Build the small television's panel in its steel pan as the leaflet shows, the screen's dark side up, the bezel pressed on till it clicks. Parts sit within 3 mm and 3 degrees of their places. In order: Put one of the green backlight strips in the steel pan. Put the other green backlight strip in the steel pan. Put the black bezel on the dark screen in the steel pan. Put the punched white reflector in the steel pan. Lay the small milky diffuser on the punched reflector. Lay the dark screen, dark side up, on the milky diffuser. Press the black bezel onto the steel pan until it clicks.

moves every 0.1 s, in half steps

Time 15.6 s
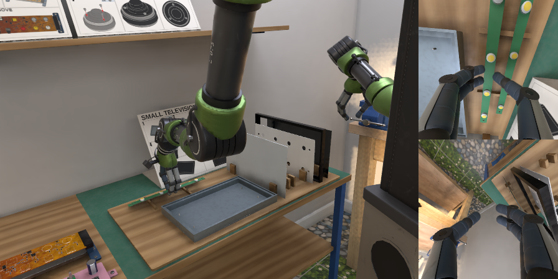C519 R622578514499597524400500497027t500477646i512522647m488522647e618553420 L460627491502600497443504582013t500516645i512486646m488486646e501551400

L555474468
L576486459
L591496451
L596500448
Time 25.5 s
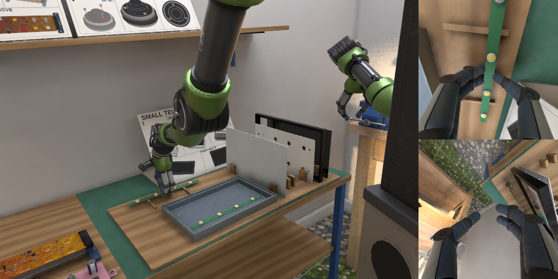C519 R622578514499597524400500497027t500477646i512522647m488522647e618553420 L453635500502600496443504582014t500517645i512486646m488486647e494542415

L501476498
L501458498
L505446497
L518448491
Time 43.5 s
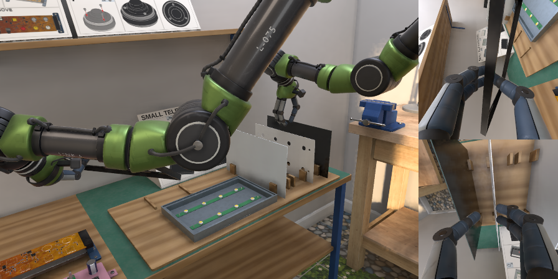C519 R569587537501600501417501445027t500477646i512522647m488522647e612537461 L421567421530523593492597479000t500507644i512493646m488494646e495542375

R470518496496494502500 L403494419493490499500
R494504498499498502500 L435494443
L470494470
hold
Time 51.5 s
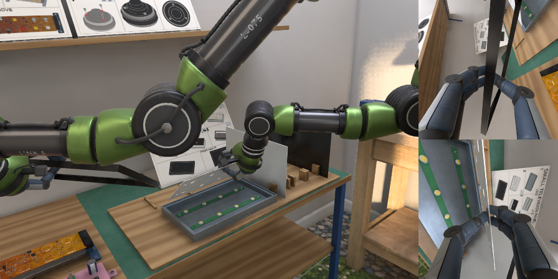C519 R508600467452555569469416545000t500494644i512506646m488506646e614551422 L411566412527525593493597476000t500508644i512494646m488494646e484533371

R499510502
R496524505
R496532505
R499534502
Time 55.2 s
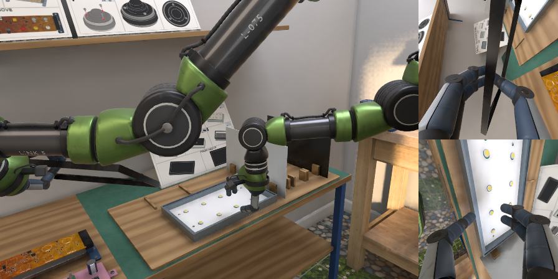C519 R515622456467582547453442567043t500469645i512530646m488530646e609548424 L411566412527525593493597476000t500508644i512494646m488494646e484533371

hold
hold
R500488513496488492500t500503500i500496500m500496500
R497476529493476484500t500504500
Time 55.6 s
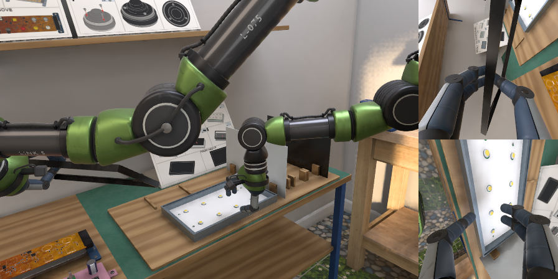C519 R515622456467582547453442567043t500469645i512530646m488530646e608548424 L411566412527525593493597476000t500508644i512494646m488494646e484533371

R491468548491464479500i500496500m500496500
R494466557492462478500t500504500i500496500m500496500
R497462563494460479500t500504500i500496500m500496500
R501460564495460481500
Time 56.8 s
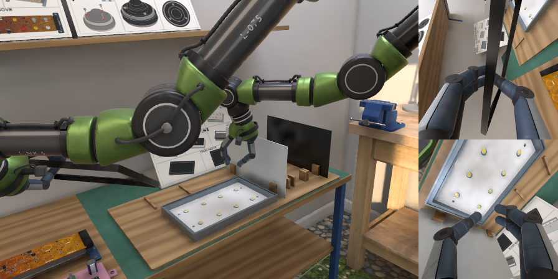C519 R516602486474595517405471513024t500479645i512520646m488520646e592533443 L411566412527525593493597476000t500508644i512494646m488494646e484533371

R516452558499458483500
R515450557499458483500i500501500m500501500
R516448555499460483500
R519446555499460483500
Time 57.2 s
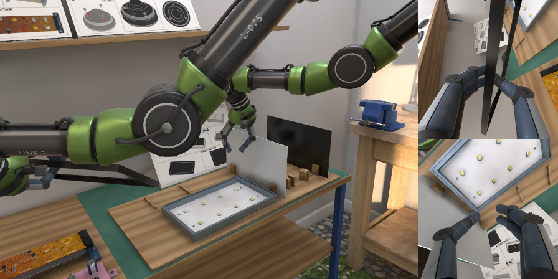C519 R518595495479597511402480492027t500477645i512521647m488521647e589527448 L411566412527525593493597476000t500508644i512494646m488494646e484533371

R526448553497460482500
R536452554497458482500
R549458554497458482500
R560468553497460479500
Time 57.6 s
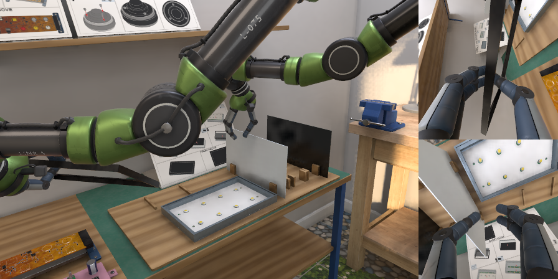C519 R523586506489599504407491465027t500477645i512522647m488522647e588523453 L411566412527525593493597476000t500508644i512494646m488494646e484533371

R572484555497460479500
R573498553495462481500
R556504539497472487500
hold
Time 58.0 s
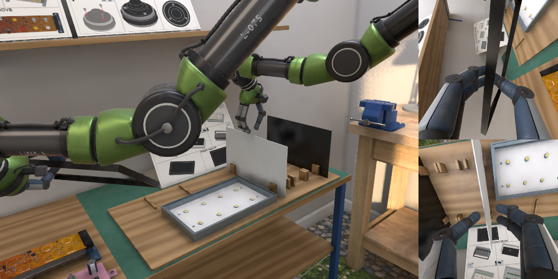C519 R535584515499600500416499445027t500477645i512522647m488522647e592525456 L411566412527525593493597476000t500508644i512494646m488494646e484533371

hold
hold
hold
hold
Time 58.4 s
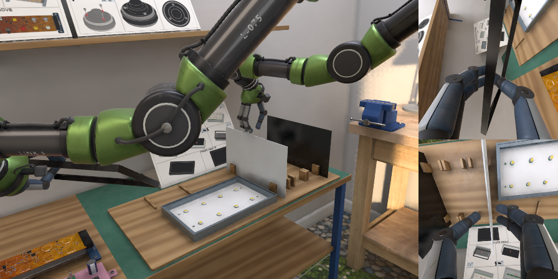C519 R535584516500600500418500443027t500477645i512522647m488522647e592526456 L411566412527525593493597476000t500508644i512494646m488494646e484533371

R504516498t500504500i500496500m500496500
R505530497t500505500i500495500m500495500
R505538497i500495500m500495500
R504536495t500505500i500495500m500495500
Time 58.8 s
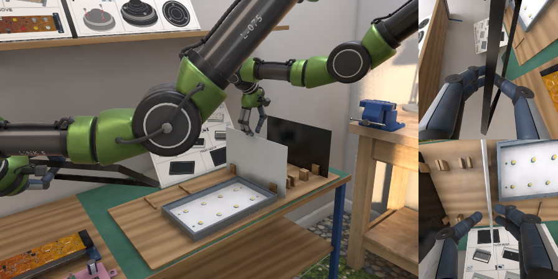C519 R536588516500600500418500443020t500481645i512518647m488518647e592526456 L411566412527525593493597476000t500508644i512494646m488494646e484533371

R503534497t500505500i500495500m500495500
R503530497t500505500i500495500m500495500
R503518500t500505500i500495500m500495500
Rt500505500i500495500m500495500
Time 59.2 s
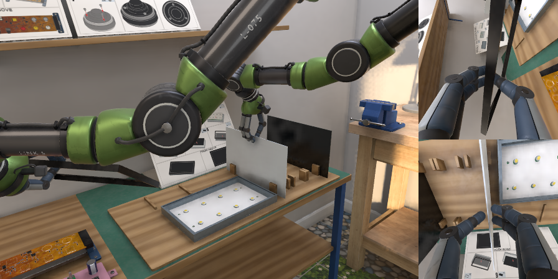C519 R536594516500600500418500443008t500487645i512512647m488512647e592525456 L411566412527525593493597476000t500508644i512494646m488494646e484533371

R503500500t500505500i500495500m500495500
Rt500505500i500495500m500495500
Rt500505500i500494500m500495500
Rt500505498i500495498m500495498
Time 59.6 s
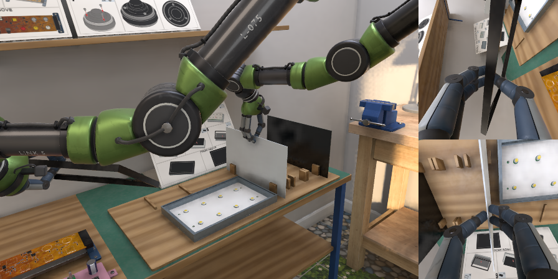C519 R536594516500600500417500444000t500492646i512509647m488509647e592525456 L411566412527525593493597476000t500508644i512494646m488494646e484533371

Rt500517490i500486493m500486493
Rt500527481i500478487m500478487
Rt500528480i500476486m500476486
R504494498t500528481i500475486m500475486
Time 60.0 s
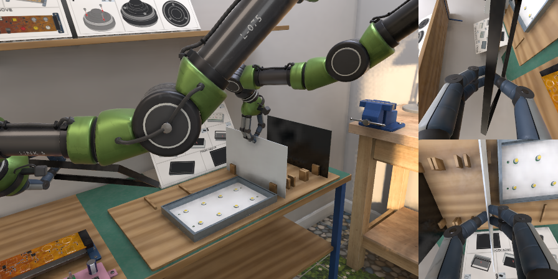C519 R536595516500600500417500444000t500494644i512507646m488507646e592525456 L411566412527525593493597476000t500508644i512494646m488494646e484533371

R504478498
R504460498
R504444498
R504434498500502500500
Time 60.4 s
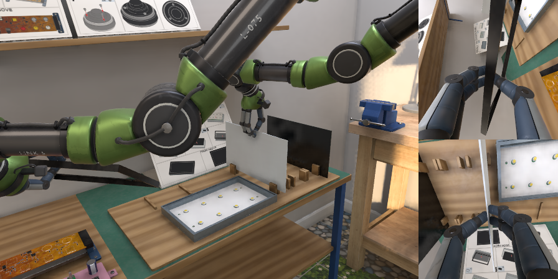C519 R536588516500600500417500444000t500494644i512507646m488507646e592526456 L411566412527525593493597476000t500508644i512494646m488494646e484533371

R503436497499504504500
R498444496497510510500
R490464494493516520500
R479480490491522529500
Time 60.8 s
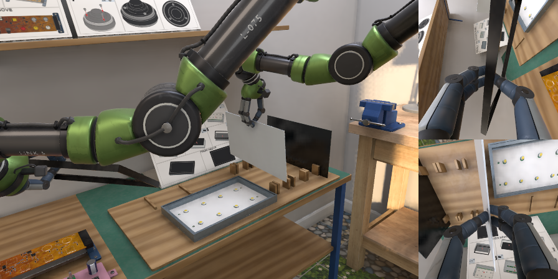C519 R534580515492600498414492449000t500495644i512507646m488507646e594527456 L411566412527525593493597476000t500508644i512494646m488494646e484533371

R472494487490526534500
R467500483492528535500
R467502477492530535500
R466502472493532533500
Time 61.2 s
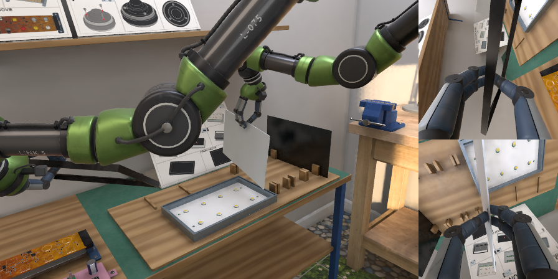C519 R527580512471596496411472465000t500495644i512507646m488507646e596529456 L411566412527525593493597476000t500508644i512494646m488494646e484533371

R467502467494534532500
R468504463494536529500
R469506459495538527500
R472508456497538526500
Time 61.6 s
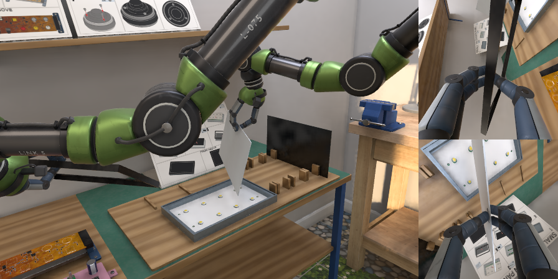C519 R521581506455589502411456486000t500495644i512507646m488507646e600534453 L411566412527525593493597476000t500508644i512494646m488494646e484533371

R473508454498538524500 Lt500476488i500526483m500528482
R473508451499540523500
R473508448499540523500t500526483i500475485
R473510448500542521500
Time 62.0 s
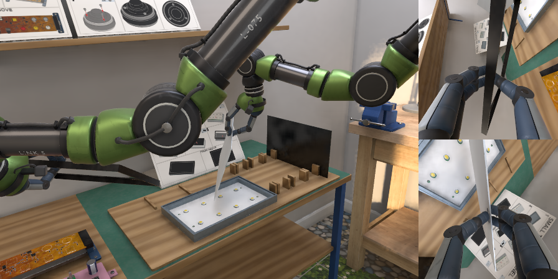C519 R516582499446583512416445505000t500495643i512507646m488507646e603539446 L411566412527525593493597476000t500508645i512494646m488494646e484533371

R476510448500542521500
R476510448502542520500
R476510448503540521500
R474512447505540519500
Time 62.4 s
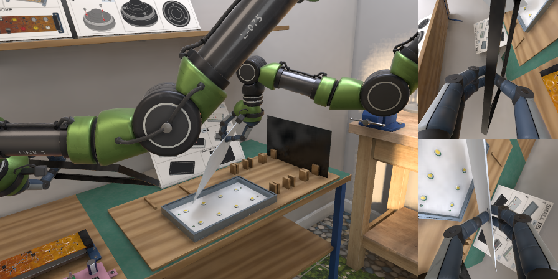C519 R510585490442576530429435526000t500495643i512507646m488507646e606544439 L411566412527525593493597476000t500508645i512494646m488494646e484533371

R478514445506540521500
R479514444507542519500
R486516439509540521500
R490518437510540522500
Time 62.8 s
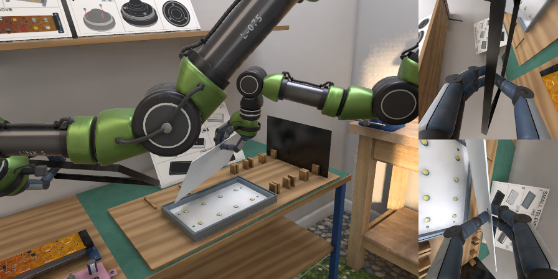C519 R507587482443568545443427537000t500495643i512507646m488507646e609547432 L411566412527525593493597476000t500508645i512494646m488494646e484533371

R497522438512538523500t500526484i500474485m500474485
R502524439515538523500
R508530444516536521500
R510532451516532521500
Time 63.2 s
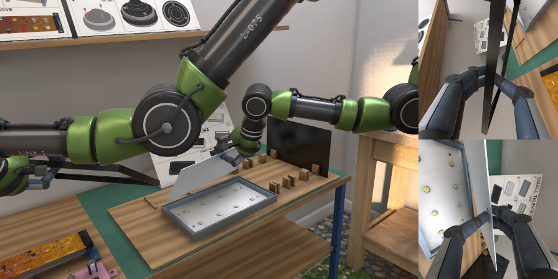C519 R506592470448555565464417542000t500495643i512507646m488507646e613550424 L411566412527525593493597476000t500508645i512494646m488494646e484533371

R509522468511520515500
R506510484506510508500
hold
hold
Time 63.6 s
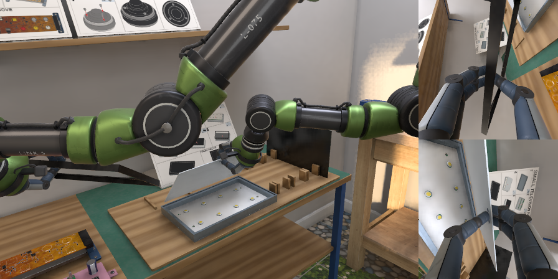C519 R507594468450550571471413541000t500495643i512507646m488507646e615551421 L411566412527525593493597476000t500508645i512494646m488494646e484533371

hold
R497508503
R495518506
R494524508
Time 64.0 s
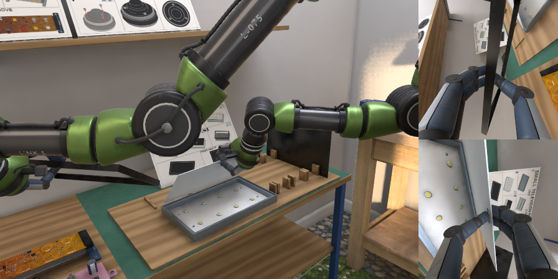C519 R506597469450550571471413541000t500495643i512507646m488507646e615551421 L411566412527525593493597476000t500508645i512494646m488494646e484533371

R495522506t500525485i500474484m500474484
R499518504
R502514501
hold
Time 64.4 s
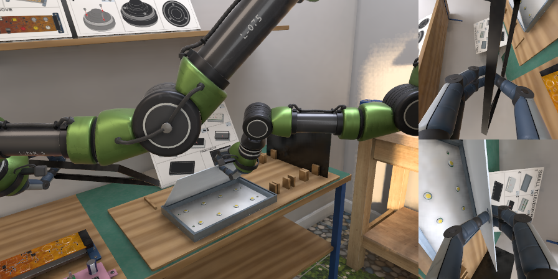C519 R505600470450550571471413541000t500495643i512507646m488507646e613550422 L411566412527525593493597476000t500508645i512494646m488494646e484533371

hold
hold
R509508489494502495500t500519490i500480489m500479489
R514518483486502491500t500507497i500493497m500493497
R517526480482500487500t500499500i500501500m500501500
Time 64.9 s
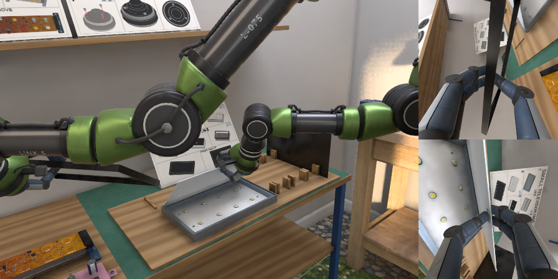C519 R506602468452553569470416544000t500494644i512507647m488507647e613550422 L411566412527525593493597476000t500508645i512494646m488494646e484533371

R515530482480500486500t500498500i500502500m500502500
R513530485480500486500t500497500i500503500m500503500
R510532488480500486500t500496500i500504500m500504500
R509532489480500486500t500486501i500513500m500512500
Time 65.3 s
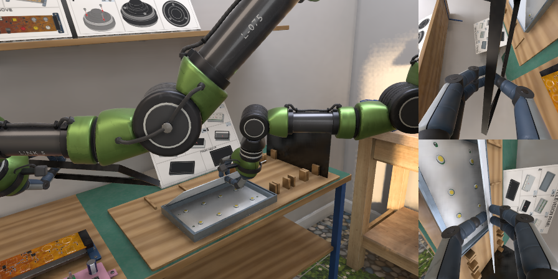C519 R508607465457565563463424553003t500490644i512510647m488510647e611549423 L411566412527525593493597476000t500508645i512494646m488494646e483533371

R509536492480500486500t500474501i500520500m500519500
R508536494480500486500t500473500i500517500m500517500
R505536497480500486500t500478499
R503538500480500486500t500487498
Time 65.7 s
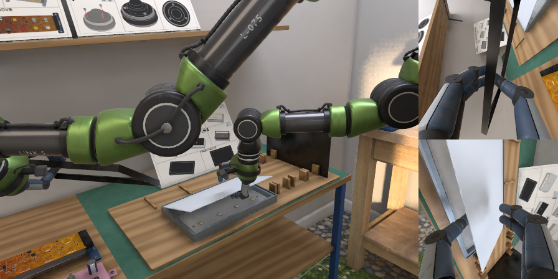C519 R509614464463575554457434562049t500462645i512528647m488528647e606547425 L411566412527525593493597476000t500508645i512494646m488494646e484533371

R503538500482500487500
R509536489486500491500t500499500
R516534477t500504501
R521526475t500506501
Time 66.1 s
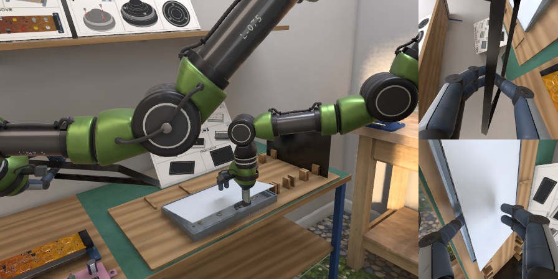C519 R510621463468582548453442567056t500457644i512530647m488530647e602544427 L410566412527525593493597476000t500508645i512494646m488494646e484533371

R518518479t500508501
R514508483t500508501
R514502483t500507500 Lt500475486i500525484m500527483
R514500483t500505500
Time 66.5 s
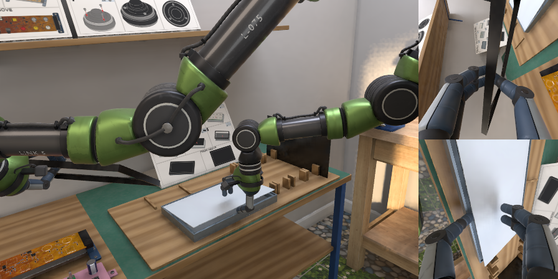C519 R513624459468582548453442567046t500467645i512530647m488530647e604545426 L411566412527525593493597476000t500508645i512494646m488494646e484533371

R517496480
R519490474
R523484470
R518486476
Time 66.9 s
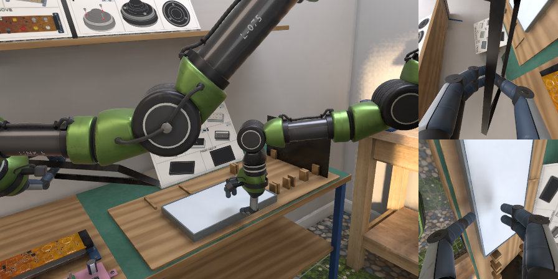C519 R515623455468582548453442567043t500469645i512530647m488530647e608548424 L411566412527525593493597476000t500508644i512494646m488494646e484533371

R512490486
hold
hold
hold
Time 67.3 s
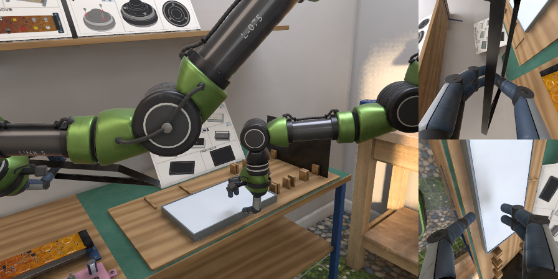C519 R517622454468582548453442567043t500469645i512530647m488530647e610549423 L411566412527525593493597476000t500508644i512494646m488494646e483533371

hold
R506484521496488492500t500504501i500495500m500495500
R511472546493474484500
R518462575491464479500t500505500i500495500m500494500
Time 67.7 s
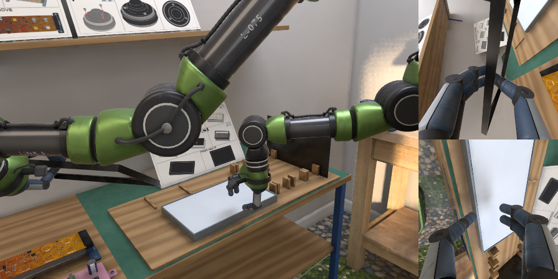C519 R517621455468583546449444566040t500471646i512528647m488528647e609548425 L411566412527525593493597476000t500508644i512494646m488494646e484533371

R524466590492462478500t500501500i500499500m500499500
R533470601494460479500t500509497i500493498m500493498
R542470606495460481500t500503500i500497500m500497500
R552470606497458482500t500509497i500493498m500493498
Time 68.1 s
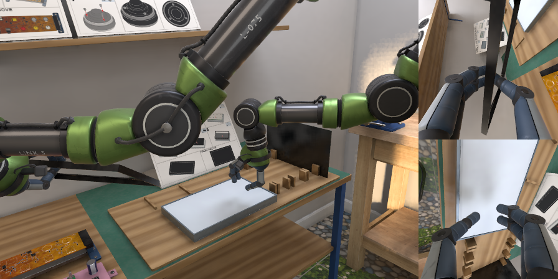C519 R522615473469589533427456552026t500478644i512522646m488521646e606545433 L411566412527525593493597476000t500508644i512494646m488494646e484533371

R556470604499458483500t500498501i500501501m500501501 L504496498
R561470601501458483500t500498501i500501501
R564468601503458484500i500502501
R568464599503456487500m500501500
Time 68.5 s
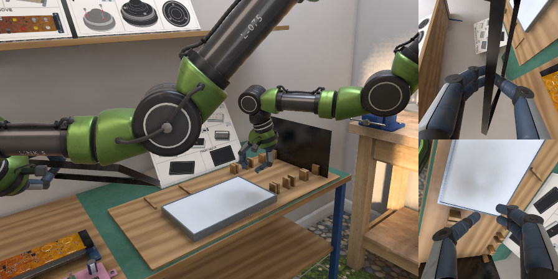C519 R532610491471593524412464531027t500477645i512522647m488522647e607544440 L411566412527525593493597476000t500508644i512494646m488494646e484533371

R570462598502456486500
R574460596500458484500
R574458596500458484500
R576452593499458483500
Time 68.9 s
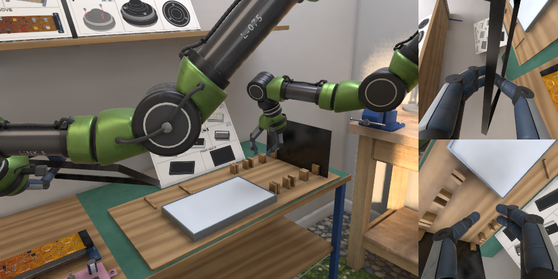C519 R544603509473595517404472507028t500477646i512522647m488522646e610543447 L411566412527525593493597476000t500508644i512494646m488494646e483533371

R578448591499458483500
R580440588498460480500
R583438585497460479500
R585438582497460479500
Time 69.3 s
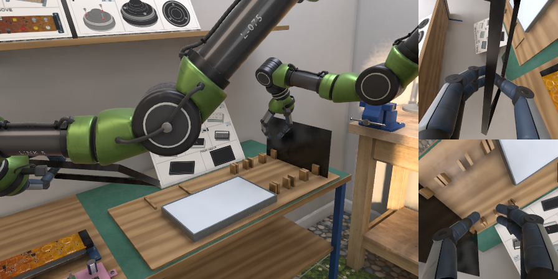C519 R557594524481598509403482483028t500477646i512522647m488522646e612541454 L411566412527525593493597476000t500508644i512494646m488494646e483533371

R587442580497460479500
R588452579497460479500
R588462579495460478500
R588480576495458478500
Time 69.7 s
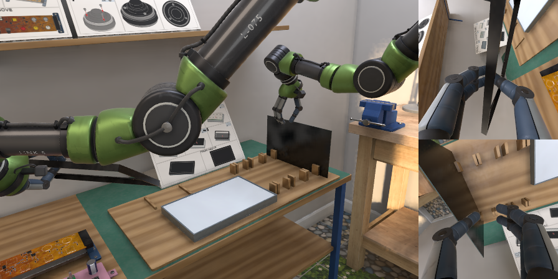C519 R570586537490599504408492463028t500477646i512522647m488522646e614537462 L411566412527525593493597476000t500508644i512494646m488494646e483533371

R583494572495460481500
R560500550497472487500
hold
R512498505
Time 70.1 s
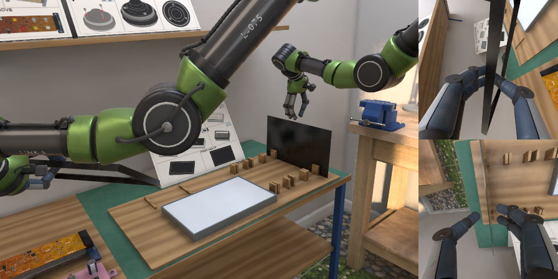C519 R583584548500600499417500444028t500477646i512522647m488522646e617535467 L411566413527525593493597476000t500508644i512494646m488494646e483533371

hold
hold
hold
hold
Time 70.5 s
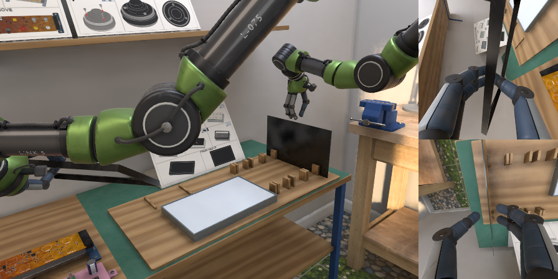C519 R583584548500600500417500444028t500477646i512522647m488522646e617536466 L411566412527525593493597476000t500508644i512494646m488494646e483533371

R503516500t500505500i500495500m500495500
R501530498
R501538498t500505500i500495500
R503536497t500505500i500495500m500495500
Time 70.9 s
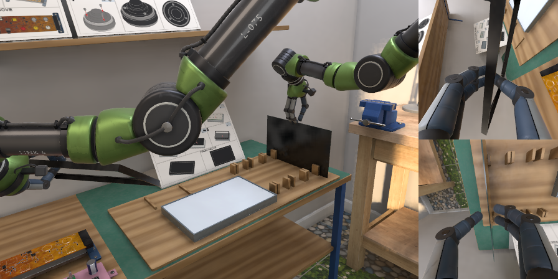C519 R583589548500600500417500444018t500482646i512517647m488517646e617536466 L411566412527525593493597476000t500508644i512494646m488494646e483533371

R503534497t500505500i500495500m500495500
R503530497t500505500i500495500
R503520497t500505500i500495500m500495500
Rt500505500i500495500m500495500
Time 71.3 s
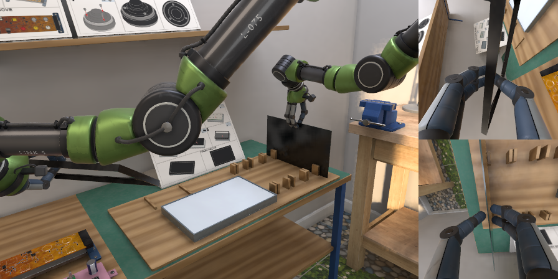C519 R583594548500600500417500444008t500487646i512512647m488513646e617536466 L411566412527525593493597476000t500508644i512494646m488494646e483533371

Rt500505500i500495500m500495500
Rt500505500i500495500m500495500
Rt500505500i500494500m500495500
Rt500501499i500499499m500499499
Rt500512493i500490495m500491495
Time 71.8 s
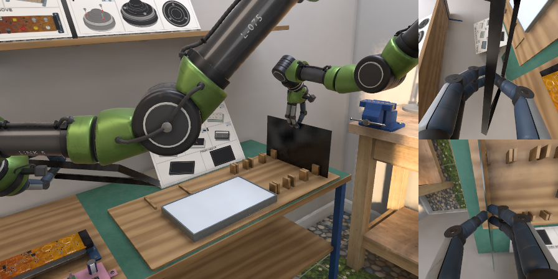C519 R583594548500600500417500444000t500492646i512508648m488508647e617536466 L411566412527525593493597476000t500508644i512494646m488494646e483533371

R503500500t500523485i500481489m500482490
Rt500530479i500475485m500476486
Rt500528481i500476486m500477487
R503494500
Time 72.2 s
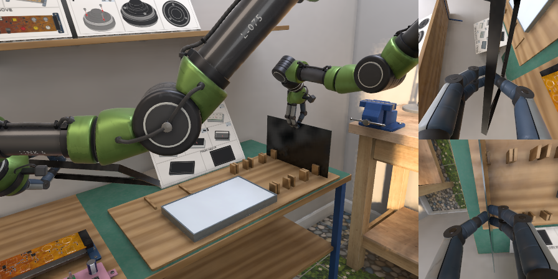C519 R583595548500600500417500444000t500494644i512507646m488507645e617536466 L411566412527525593493597476000t500508644i512494646m488494646e483533371

R503478500t500527482
R504460498
R504442498
R503432497
